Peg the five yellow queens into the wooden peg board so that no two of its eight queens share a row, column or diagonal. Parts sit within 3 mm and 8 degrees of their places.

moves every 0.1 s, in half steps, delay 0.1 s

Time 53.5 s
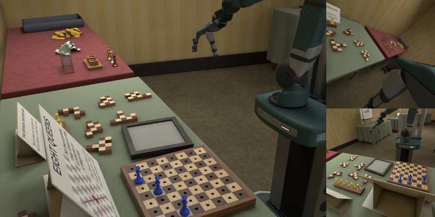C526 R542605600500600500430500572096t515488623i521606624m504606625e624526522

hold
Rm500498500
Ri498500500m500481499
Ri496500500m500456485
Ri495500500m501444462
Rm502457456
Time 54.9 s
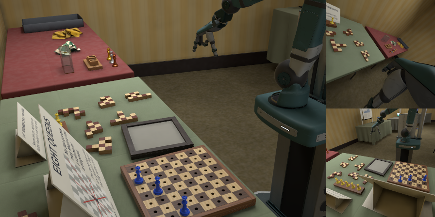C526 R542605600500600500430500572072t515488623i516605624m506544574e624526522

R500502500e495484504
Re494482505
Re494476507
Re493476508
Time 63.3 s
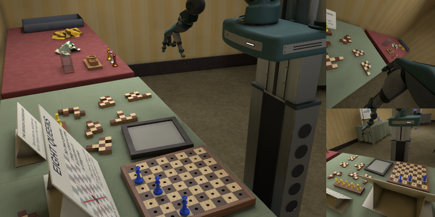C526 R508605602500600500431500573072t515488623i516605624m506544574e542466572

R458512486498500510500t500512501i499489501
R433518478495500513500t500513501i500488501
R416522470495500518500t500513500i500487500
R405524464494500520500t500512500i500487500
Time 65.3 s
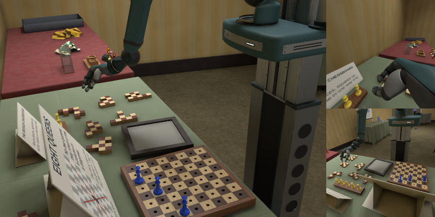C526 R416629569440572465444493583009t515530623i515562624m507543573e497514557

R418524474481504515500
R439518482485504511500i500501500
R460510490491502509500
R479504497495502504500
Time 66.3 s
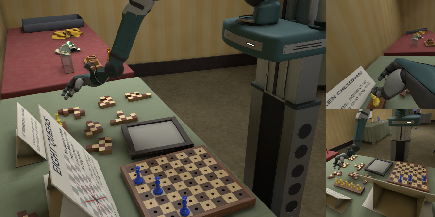C526 R396634563430558458448500586013t515527624i515566625m507543574e494531552

R502534505
R503552507500502500500
R502556510
R503548507
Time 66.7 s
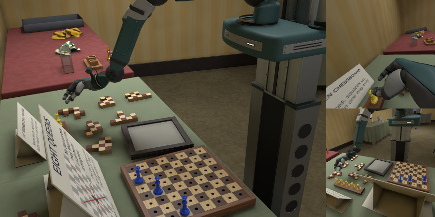C526 R397640563430558458449500586013t515527624i515566625m507543574e494537553

R503532507
R502516504
R501506502
hold
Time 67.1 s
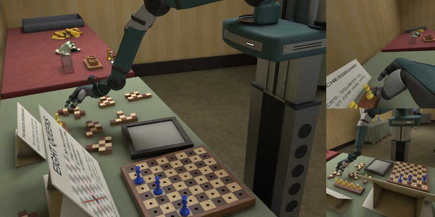C526 R397648565430558458449500586013t515527624i515566625m507543574e494545553

hold
R481512491
R460524481498496501500
R453530473500494500500
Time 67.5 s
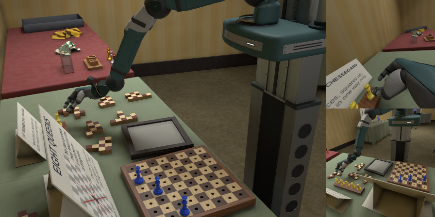C526 R394650563430558458448501586013t515527624i515566625m507543574e495547553

R456526476t500505500i500496500
R468518482501496502500
R480510489t500505500i500496500
R491504495t500505500i501495500
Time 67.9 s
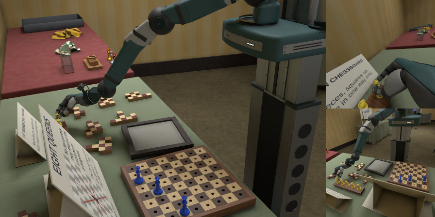C526 R386654558431557455446500584007t515531624i515563625m507543574e497560549

Rt500504500
Rt500504500i501495500
Rt500505500i500495500
Rt500501500i500499500
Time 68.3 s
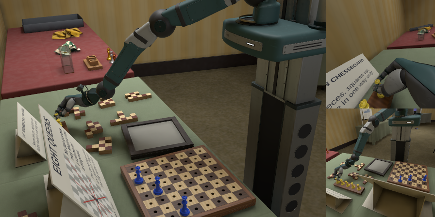C526 R386655558431557455445500584001t516535625i516559626m506543574e498562549

Rt500505498i500496498m500500499
R500498500t500507497i501494497m500500497
R500482500
R500462500t500507498i501493498m500500497
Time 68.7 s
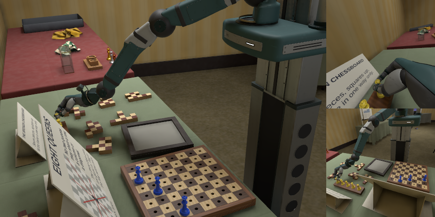C526 R386655558431557455445500584000t515536624i516558625m507544572e498562549

R510438493m500500497
R522424481499498498500m500500497
R544426462499496498500
R563442445500494500500m500500497
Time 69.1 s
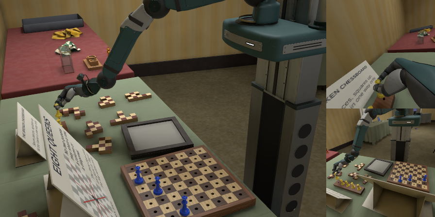C526 R389641556432557455445500583000t515536624i516557625m507544569e494546549

R577462432500492500500
R583478427500490500500
R584492424500488500500m500501497
R584500424500488500500
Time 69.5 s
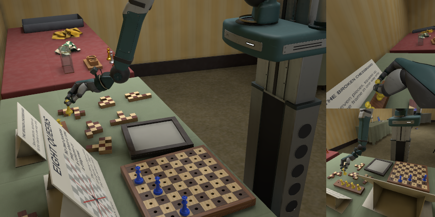C526 R405634544434557451440500580000t515536624i516557625m507544567e493527545

R586504423499488498500
R586506423499488498500
R586506423500486500500
R586508423500486500500
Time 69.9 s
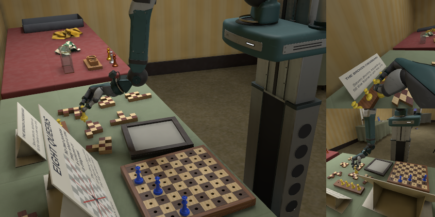C526 R423634529439557446434500575000t515536624i516557625m507545564e493521538

R586508423500486500500
R584506424498484501500
R585506426500484500500
R585506426500482500500
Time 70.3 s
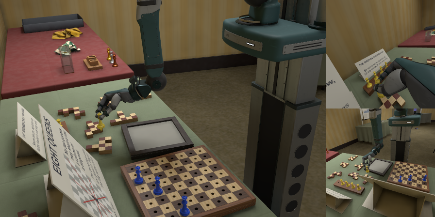C526 R442636515444557440426500568000t515536624i516557625m507545564e493520530

R585506426500482500500
R585506426498480501500
R585508426497480499500
R585506426499478498500
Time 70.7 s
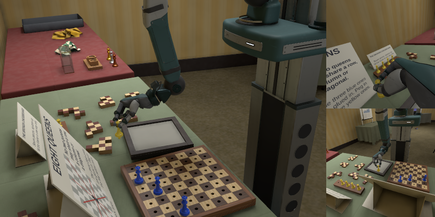C526 R460637501453557433418500558000t515536624i516557625m507545564e494522519

R585506426500476500500
R586506428498476501500
R586506428498476501500
R583504427500474500500
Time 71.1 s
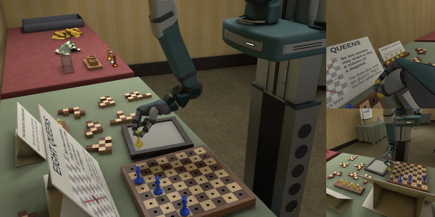C526 R478638486464557426410500544000t515536624i516557625m507545564e498526506

R583506427500472500500
R585506426500472500500
R586506428498470501500
R586506428498470501500
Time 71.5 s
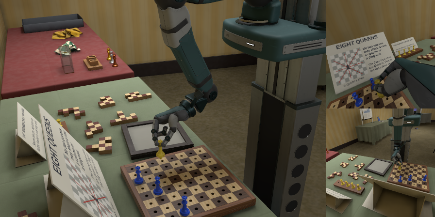C526 R496639472480558421403500525000t515536624i516557625m507545564e505530491

R586506428499468498500
R586506428499468498500
R584508429500468500500
R582512430500468500500
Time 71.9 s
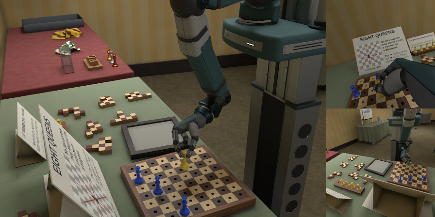C526 R512640459495557418400500506000t515536624i516557625m507545564e516533476

R578518434500470500500
R568522443500474500500
R545528464499484498500
R520530482
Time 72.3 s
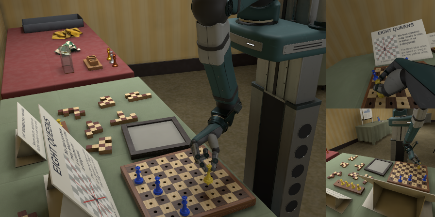C526 R529645445513558419401500483000t515536624i516557625m507545564e529536465

R505520496500498500500
R502508499
hold
hold
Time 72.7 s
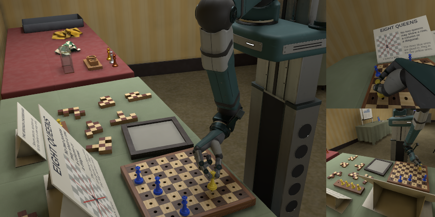C526 R531648444515557419402500482000t515536624i516557625m507545564e532540463

hold
R500502500
R504506498500500500500
R504508500
R503510501500500500500
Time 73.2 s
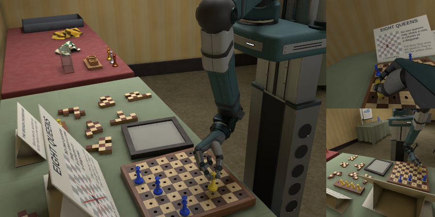C526 R531649444515557419402500481000t515536624i516557625m507545564e532540463

R500512500
R500512500
R500512500
R500512500
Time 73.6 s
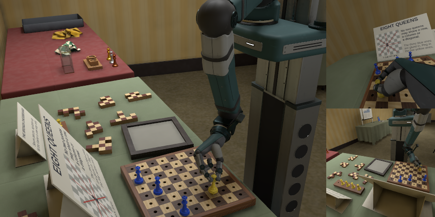C526 R531651444515557419402500481000t515536624i516557625m507545564e532543463

R500512500
R500510500
R500506500
hold
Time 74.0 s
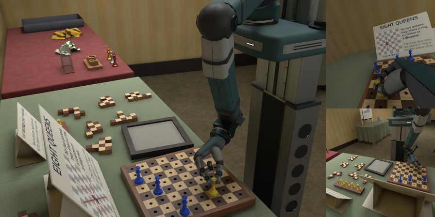C526 R531654444515557419402500481000t515536624i516557625m507545564e533545463

hold
Rt501504499i500496499
Rt500501500i500499500
Rt500498500i500502500
Rt500496500i500504500
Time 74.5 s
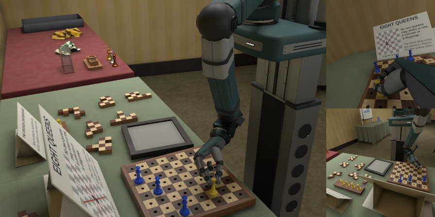C526 R531654444515557419402500481000t515536624i516558625m507545564e533545463

Rt500492500i500508500m500500502
Rt500492500i499509500m500499505
Ri499505500m500500504
Rt500498500m500499506
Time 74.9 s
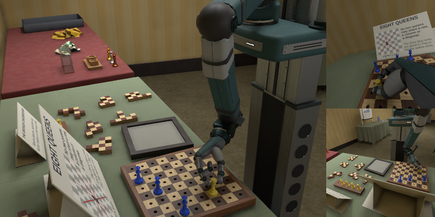C526 R531654444515557419402500481012t515528624i516566625m507544567e533545463

R498494505m500499505
R492480517500504500500
R477470532500510500500
R453472552500520500500m499500502
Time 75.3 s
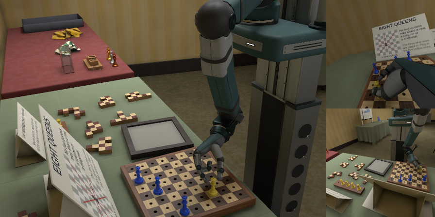C526 R530651446514557419401500483013t515527624i515567625m507543573e532544464

R433480566500528500500
R423490572500532500500
R419494574500532500500
R418498575500534500500
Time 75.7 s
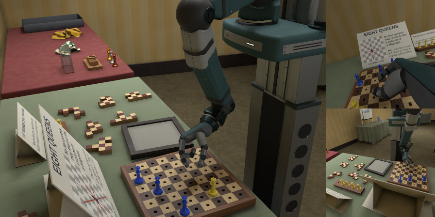C526 R516648459498558418400500503013t515527624i515567625m506543574e520541473

R415498574500534500500
R415500574500532500500
R415500574501532502500
R416502576501530502500
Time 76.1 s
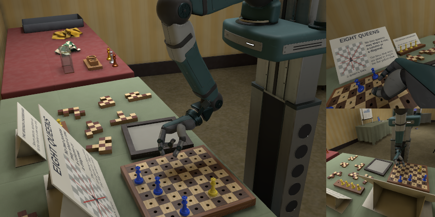C526 R498648474479557421403501526013t515527624i515567625m506543574e507540488

R414502577502530499500
R414502577502528499500
R413500575502528499500
R416500576502526499500
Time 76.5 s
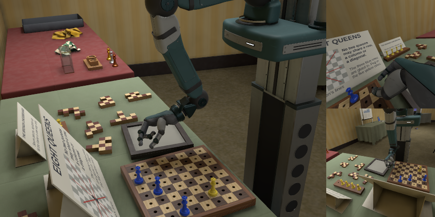C526 R480648489463558427411500545013t515527624i515567625m506543574e498537503

R416500576500524500500
R414500577501524502500
R414500577502522499500
R416500576502520499500
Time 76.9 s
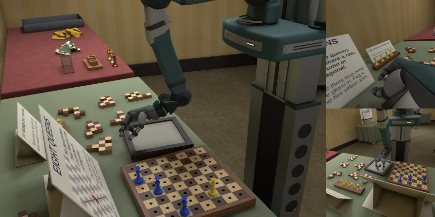C526 R461648504451558434420500560013t515527624i515567625m506543574e494534518

R416500576502520499500
R414500577502518499500
R414500577502518499500
R417500578500516500500
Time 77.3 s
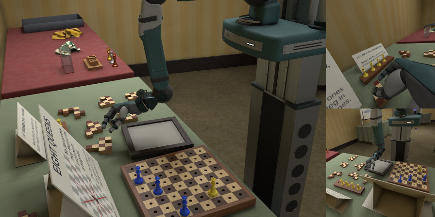C526 R443648519444558441428501570013t515527624i515567625m506543574e492532529

R417500578500516500500
R417500578502514499500
R415500578502512499500
R414500577502512499500
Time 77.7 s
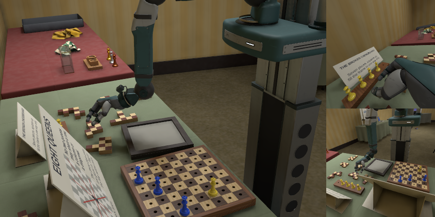C526 R425648533438558448436501577013t515527624i515567625m506543574e492533539

R418500575500512500500
R425500572500510500500
R435500560502508499500
R455500545502506499500
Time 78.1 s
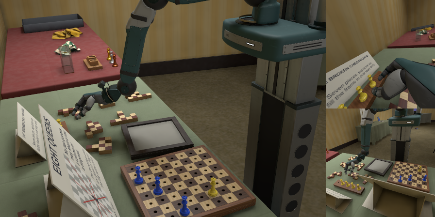C526 R407649548434559453442501581013t515527624i515567625m506543574e493538546

R472500530
R488500517
hold
hold
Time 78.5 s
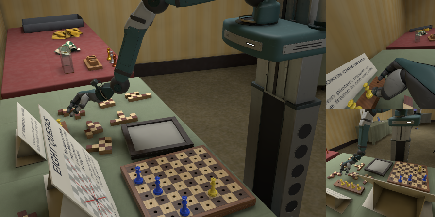C526 R402649553434559454444500583013t515527624i515567625m506543574e493541548

R501500502
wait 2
R482510489
R463522477500496500500
R454528471500494500500
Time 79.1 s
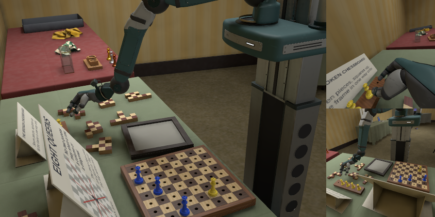C526 R401649552434559454443500582013t515527624i515567625m506543574e493542548

R457524473t500505500i500495500
R469518479500496500500
R483512488t500505500i500495500
R494504496t500505500i501495500
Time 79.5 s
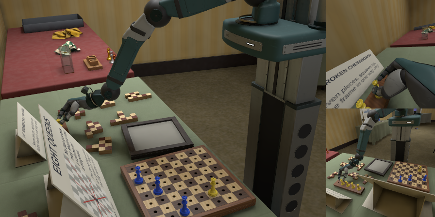C526 R392654546435559452440501580008t515531624i515564626m506543574e494553544

R497500499t500504500i501495500
Rt500504500i501495500
Rt500505500i500495500
Rt500502499i500497499
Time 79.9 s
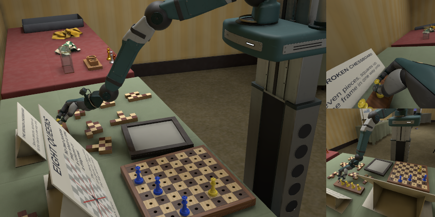C526 R391655546436559451440501580002t515535625i516559626m506543574e495555544

Rt500504498i500496498m500500498
R500498500m500500497
R500482500t501507499i501495499
R502462499m500500497
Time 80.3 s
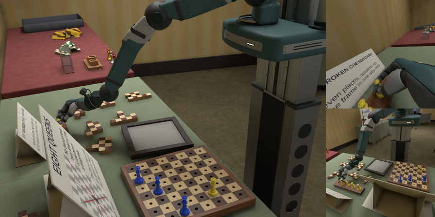C526 R391655546436559451440501580000t515535624i516558625m506543573e495555544

R516442491500500500500
R535432480500498500500t500505498m500500497
R559438465500496500500
R579456451500494500500
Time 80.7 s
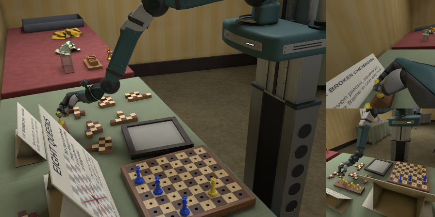C526 R395644544436559451440500580000t515536625i516558626m506543570e493540544

R590474442500492500500t501506499i501493498
R593486440500490500500m500501499
R595496439500490500500t501507498m500501498
R597500438500490500500t502508497i501492497m500501498
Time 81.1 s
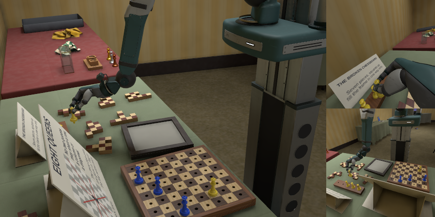C526 R412637535438559448436500577000t515536625i516557626m506544568e493525540

R596504436500488500500m500500497
R596504436500488500500t501508498
R595506439498488501500i501493498
R597506438497488499500
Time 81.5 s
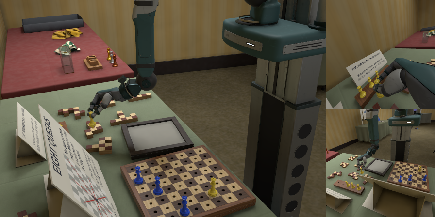C526 R433637523442559444430500572000t515536624i516557626m506544565e493521534

R597506438499486498500
R595504439500484500500
R595504439500484500500
R595504439498482501500
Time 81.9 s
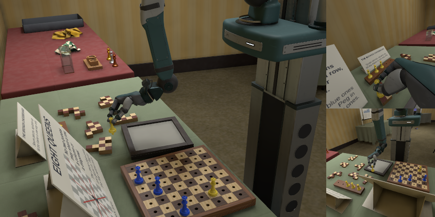C526 R453638512448559438424500565000t515536625i516557626m506544565e493522526

R595504439498482501500
R596506441498480501500
R594504442500478500500
R594504442500478500500
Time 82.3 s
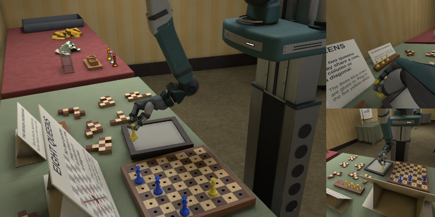C526 R471639501455559433417500556000t515536625i516557626m506544565e495527515

R593504440498476501500
R595504439497474499500
R594504442500472500500
R594504442500470500500
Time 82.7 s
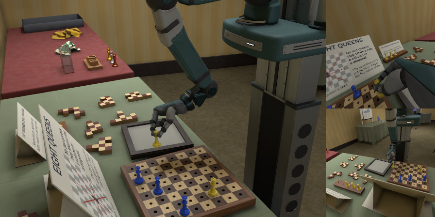C526 R493640488468559426408500540000t515536625i516557626m506544565e499533501

R594504442500468500500
R594504442498466501500
R594504442497466499500
R594506442499464498500
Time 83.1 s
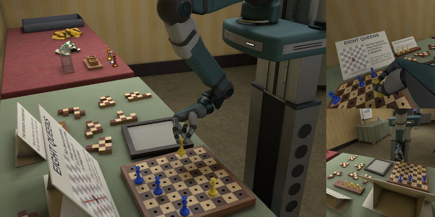C526 R513641477485559421402500518000t515536625i516557626m506544565e509540485

R592506443500462500500
R591510443500462500500
R586516448499464498500
R573522453499470498500
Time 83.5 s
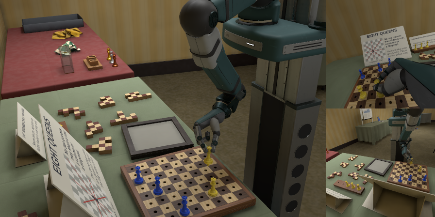C526 R531642467503559419400500496000t515536625i516557626m506544565e524544469

R548528470500480500500
R523528487500490500500
R507520497t502506498i501493498
Rt502505499i500495499m500500501
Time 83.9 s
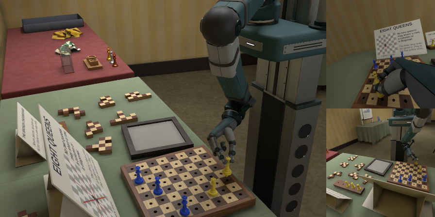C526 R544647459518559421403500478000t515536625i516557626m506544565e535548462

Rm500500502
hold
Ri501494498m500500502
hold
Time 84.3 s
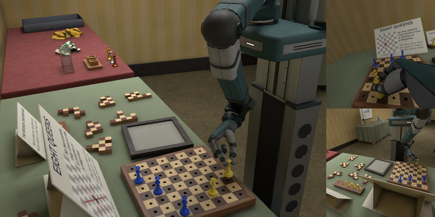C526 R544648459519559421403500477000t516536625i516558626m506544567e536549462

hold
R497504499
R495508498500502500500
R496510500
